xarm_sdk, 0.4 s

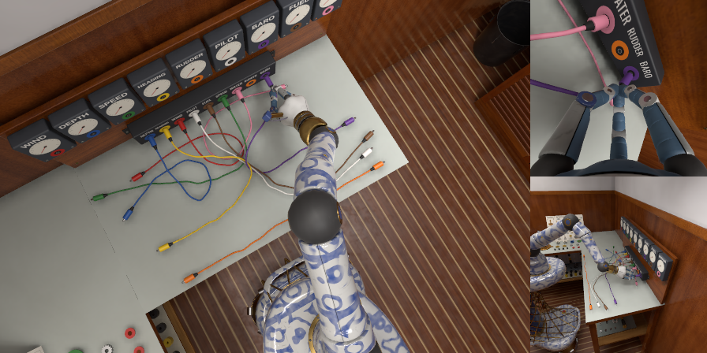R 716 -193 916, 86 4 -51, 30 -85 43, 0, tips 0 -7 148, 4 3 148, -7 5 149. Base. Camera 342 50 2018, 16 -9 -98, -50 -87 0
arm.set_servo_cartesian([716.1, -193.1, 916.5, 139.9, -47.8, 51.6])
arm.set_gripper_position(0)
arm.move_thumb(0.0, -7.0, 148.5)
arm.move_index(3.9, 3.1, 147.9)
arm.move_middle(-6.9, 4.5, 148.8)
base.move(0.0, 0.0, 0.0)

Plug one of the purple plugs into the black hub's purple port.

arm.set_servo_cartesian([717.6, -192.8, 915.2, 129.6, -52.2, 58.7])
arm.set_gripper_position(207)
arm.move_thumb(0.0, 18.4, 132.3)
arm.move_index(-23.3, -13.3, 124.8)
arm.move_middle(22.8, -13.0, 124.7)
base.move(0.1, 0.0, 0.0)
